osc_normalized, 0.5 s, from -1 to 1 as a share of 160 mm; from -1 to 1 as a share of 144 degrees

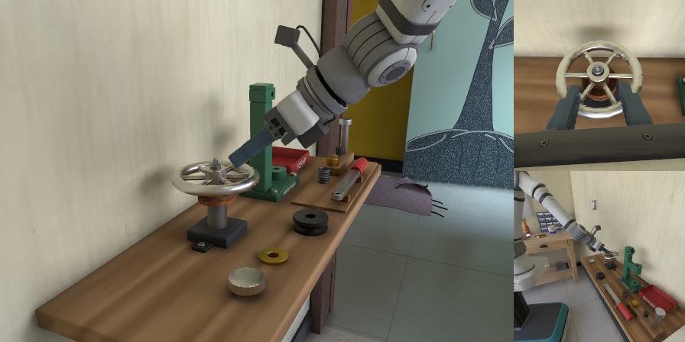R 659 -23 138, 68 36 -64, 47 -88 0, 45. Camera 214 382 314, 68 -66 -32, -69 -72 0

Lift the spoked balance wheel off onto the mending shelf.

[0.205, 0.115, -0.114, 0.002, -0.001, 0.008, 0.19]
